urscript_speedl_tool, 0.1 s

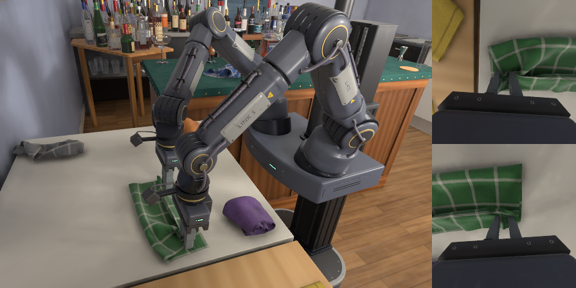R -121 503 656, -8 100 -4, -41 0 91, 19. L -45 503 450, -8 100 -3, -39 0 92, 20. Base. Camera 1301, 2 49 87, 100 -4 0

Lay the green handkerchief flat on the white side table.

speedl(in_tool([0.004, 0.013, -0.007, 0.00, 0.00, 0.00]), a=5) # right
rq_move(195) # right
speedl(in_tool([-0.003, -0.007, -0.001, 0.00, 0.00, 0.00]), a=5) # left
rq_move(162) # left
set_base([0.000, 0.000, 0.00])
